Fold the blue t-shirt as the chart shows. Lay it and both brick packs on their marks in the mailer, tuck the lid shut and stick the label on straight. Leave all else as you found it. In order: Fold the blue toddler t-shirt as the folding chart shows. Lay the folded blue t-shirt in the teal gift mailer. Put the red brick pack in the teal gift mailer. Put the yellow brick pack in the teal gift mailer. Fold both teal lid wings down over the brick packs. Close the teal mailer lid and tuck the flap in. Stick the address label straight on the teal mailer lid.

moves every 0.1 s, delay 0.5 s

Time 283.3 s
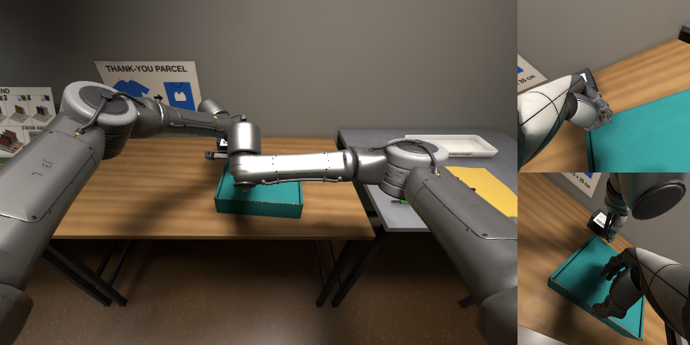C542 R489623375500600490503510599059t513514634i525588635m507588635r488590631e575570329 L482631425527595487501486401000t518454634i525444636m506446635r489445631e431546331 E500542

R522491500502494502500t500502500i500498500m500497500r500497500 L500495497501500500500t500499499i499501499m501499500r500498500
R523490499502493502500t500507499i500495500m500497500r500496500 L500495496t500501500i500499500m501498500
R523490499502493502500t500497500i500500501m500500501r500499500 L499493497502500500500t499506500i500495500m500494500r500494500
R523491499501494503500t500500501i500498500m500497500r500497500e528493491 L499494497t499503500i500498500m500496500r500497500
R522491499501494503500t500505500i500497500 L499494496502501500500t499506500i500495500m500495500r500495500
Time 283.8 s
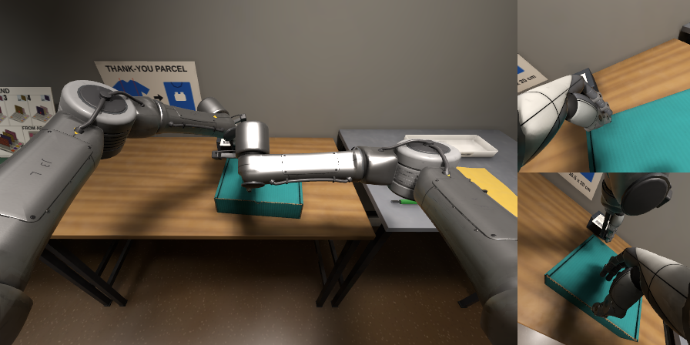C542 R494621375498600493498507600052t513518634i525586635m507587635r489587631e582569327 L482630425528595487501486401000t518454634i525444636m506446635r489445631e431545331 E500542

R521492499501493502500t500500501i500498500m500499500r500499500 L499494496502501500500t500502501i500498500r500498500e501496500
R520493499501493501500t500500499i500500501m499500500r500498500 L498493497503500500500t499504501i500496500m500496501r500496500
R519493499501494502500t500507499i500496500m500497500r500496500 L498493496503499500500t500502500i500498499m500498500
R517493499501494502500t500501500i500498500m500498500r500499500 L497493495503500500500t499503500i500496500m500496500r500496500
R517494499501494501500t500502501i500496500m500496500r500497500 L496491495504500500500t500500499i500499500m500499500r500499500
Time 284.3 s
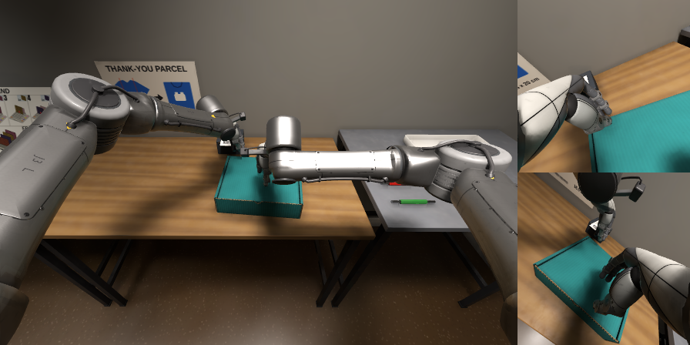C542 R506616375495600496485504599045t514521634i525582635m507582635r489583631e598566322 L482627425527596490500489401002t517459634i525440636m507440635r489440631e428542331 E500542

R516494498501494501500t500503499i500495499r500497500 L494491494506500500500t500503500i500497500m500496500r500497500
R515494498501494502500t501514497i499490498m500496499r500496500 L494492492506500499500t500502500i500499500m500499500r500499500e487495497
R515494498500494502500t500501500i500499500m500498500r500498500 L493492491506500499500t499505500i500496500m500495500r500495500e483499496
R515494498500494501500t499500500i500499500r500497500 L493492490507500500500t500502500i500498500m500499500r500498500e479503495
R515495498501494501500t500508498i500495499m500496499r500498500 L493493490507500500500t499504500i500496500m500496500r500495500
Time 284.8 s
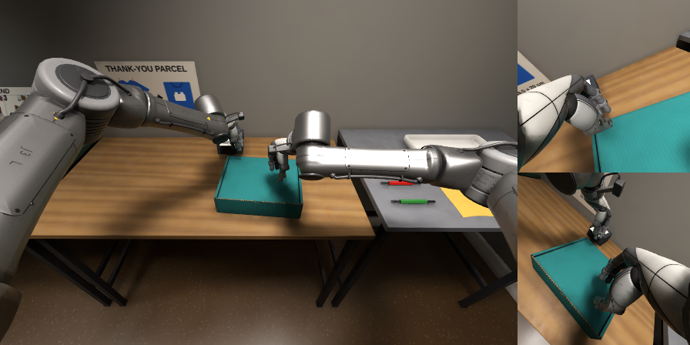C542 R516613375492600497473501596038t514525634i525578636m507580635r489580631e610564316 L480623424527596496501495400012t516463634i525435635m507435635r489435631e425536330 E500542

R514495498501494501500t500499501i500499500m500498500r500497500 L493492490508501499500t500501500i500498500m500499500r500499500
R513496498500495502500t499498501m500499500 L493493490508501499500t499505500i500496500m500495500r500496500
R513496498500495502500t500504499i500497500m500498500r500498500 L492494490508500499500t500502500i500499500m500499500r500499500
R513496498500495501500t500499501i500500501m500498501 L493496491508500499500t499504500i500496500m500496500r500496500
R512496498500495501500t500502500i500499500m500499500r500498500 L493497491508500499500t500501500i500498500m500499500r500499500
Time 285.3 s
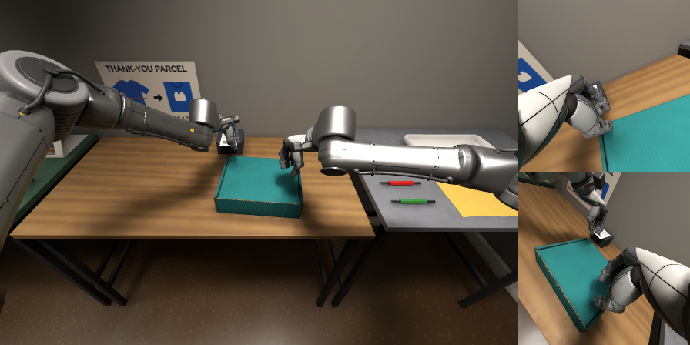C542 R525610375490599497462498592026t516532633i525571635m506576635r489575631e619561310 L477619421526596508501509400019t516467634i525432635m507432635r489431631e414535327 E500542

R512497498500495501500t500511497i499495498m500496499 L493498491507500500500t499504500i500495500m500495500r500496500
R512498498500495501500t500500501i500499500m500497500r500497500 L493499491507501500500t500501500i500499500m500499500r500499500
R513498498500495500500t499500500i500499500m500499500r500498500 L494500491507501500500t499504500i500496500m500496500r500496500
R512498498500495500500t500506498i500496499m500498499r500498500 L495501491507500499500t500502500i500499500m500499500r500499500
R511498498500495501500t500497501i501500501m500498501e505491495 L494501492507500499500t499505500i500496500m500495500r500495500e490515494
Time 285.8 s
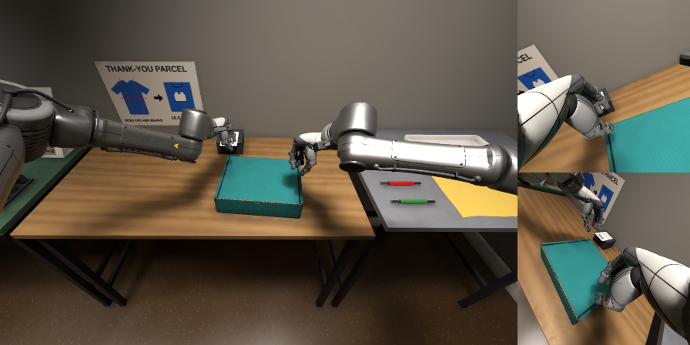C542 R532608374488599497453497588022t516533634i525570635m506573635r489572631e626557305 L474616417527593524501524403028t515471634i525427635m507427635r489426631e400543322 E500542

R511498498500495501500t500502500i500500501m500499500r500498500 L494501491507500500500t500501500i500499500m500499500r500499500
R511497499500495500500t500510497i499496499m500497499 L495501490507500500500t499504500i500496500m500496500r500496500
R511498498500495500500t500498501i500499500m500498500r500498500 L495501490507500500500t500501500i500499500m500499500r500499500
R511498498500496501500t499498501i500499500m500500501 L494501490507500500500t499505500i500496500m500496500r500496500
R510498498500496501500t499502499i500497499m500498500r500498500 L495501490507500500500t500501500i500499500m500499500r500499500
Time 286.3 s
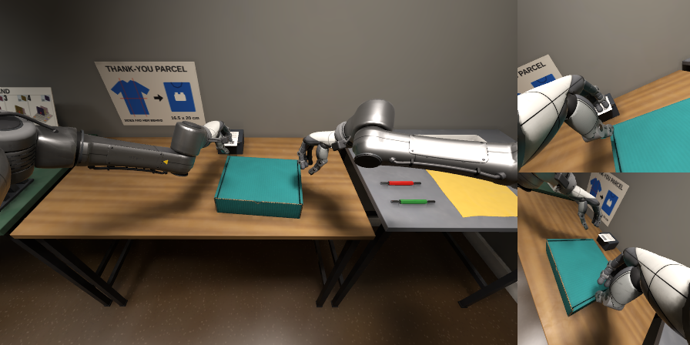C542 R539608373487599496444496583011t517540632i524565634m506569634r489569631e631554300 L471616413527589536500537407036t514475634i525423635m507423635r489423631e392551318 E500542

R510499498500496500500t499497501i500500501m500498500 L495501489507500500500t499504500i500496500m500496500r500496500
R509499499500496500500t500502500i500499500m500499500r500498500 L495502489507500500500t500501500i500499500m500499500r500499500
R509498498500495500500t500510497i500495499m500497499 L495502489507500500500t499504500i500496500m500496500r500496500
R509498498500496500500t500499501i501500500m500498500 L495502489507500500500t500501500i500499500m500499500r500499500
R508499499500497500500t499500500i500499500m500499500r500499500 L496501490507500500500t499504500i500496500m500496500r500496500
